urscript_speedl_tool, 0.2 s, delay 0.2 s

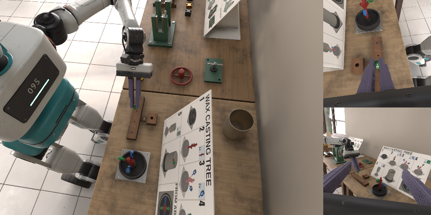R -393 498 27, 81 7 59, 58 7 -81, 128. L -136 709 389, -8 77 -63, -99 -1 11, 10. Base. Camera 794, -3 88 47, 100 4 0

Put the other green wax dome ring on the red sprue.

speedl(in_tool([0.000, 0.000, 0.000, 0.00, 0.00, 0.00]), a=5) # right
rq_move(0) # right
speedl(in_tool([0.107, -0.019, 0.035, 0.25, -0.19, -0.65]), a=5) # left
rq_move(255) # left
set_base([0.000, 0.000, 0.00])
